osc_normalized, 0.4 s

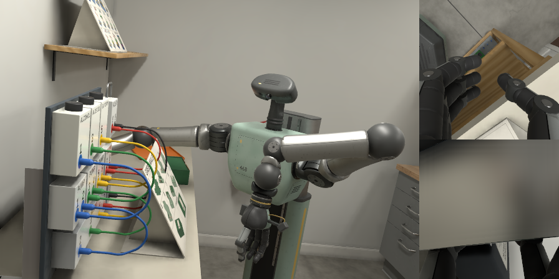R 686 -379 927, 34 93 -16, 26 7 96, 0, tips 0 -10 145, 23 101 131, 0 6 147, -23 102 130. L 473 230 919, 19 0 -98, 98 0 19, 20, tips 0 20 145, 23 -18 146, 0 -18 146, -23 -18 147. Base. Camera 1320 755 1451, -75 -63 -21, -66 74 13

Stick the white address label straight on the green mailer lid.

[0.000, -0.002, 0.011, 0.000, 0.000, 0.000, 1.00, 0.000, 0.030, -0.009, 0.000, -0.051, 0.042, 0.000, -0.030, -0.017, 0.000, -0.060, 0.043, 0.000, 0.000, 0.000, 0.000, 0.000, 0.000, 0.68, 0.000, 0.000, 0.000, 0.000, 0.000, 0.000, 0.000, 0.000, 0.000, 0.000, 0.000, 0.000, 0.000, 0.000, 0.000]
